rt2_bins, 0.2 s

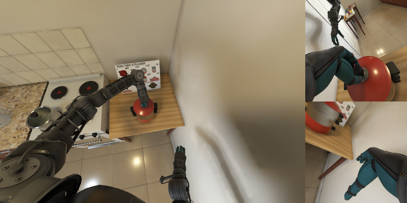R 267 -132 988, 16 -15 -98, 97 20 13, 96, tips 15 -12 123, 21 106 124, 4 106 125, -13 107 122. L 495 237 1053, 1 -1 -100, 69 72 0, 28, tips 16 -25 124, 23 -69 125, 5 -67 125, -10 -42 56. Base. Head 25 63. Camera 217 27 1750, 41 19 -89, 43 -90 0

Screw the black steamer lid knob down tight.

0 128 128 128 128 128 128 0 128 128 128 128 128 128 128 128 128 128 128 128 127 127 128 128 128 60 220 128 128 128 128 128 128 128 128 128 128 128 128 128 128 128 128 128
